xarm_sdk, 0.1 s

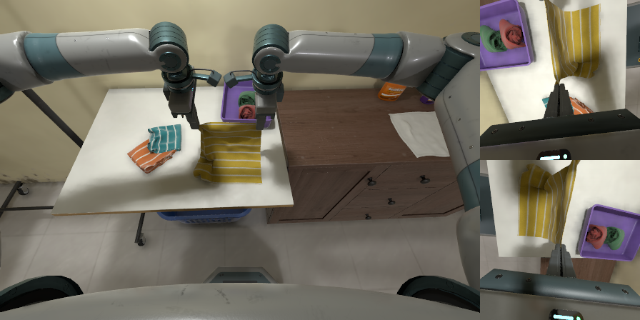R 582 -61 963, 16 0 -99, 99 0 16, 2. L 581 139 967, 15 0 -99, -99 1 -15, 2. Base. Head 0 56. Camera 128 1 1446, 56 0 -83, 0 -100 0
right.set_servo_cartesian([581.8, -61.1, 963.3, 170.8, 0.1, 89.7])
right.set_gripper_position(12)
left.set_servo_cartesian([580.7, 139.5, 966.8, -171.2, 0.0, -90.4])
left.set_gripper_position(12)
base.move(0.0, 0.0, 0.0)
head.move(0.0, 56.0)

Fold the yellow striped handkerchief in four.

right.set_servo_cartesian([604.9, -61.4, 942.2, 171.9, -0.1, 89.8])
right.set_gripper_position(1)
left.set_servo_cartesian([604.7, 138.7, 946.3, -172.2, -0.1, -90.3])
left.set_gripper_position(17)
base.move(-0.1, -0.1, 0.0)
head.move(0.2, 55.8)
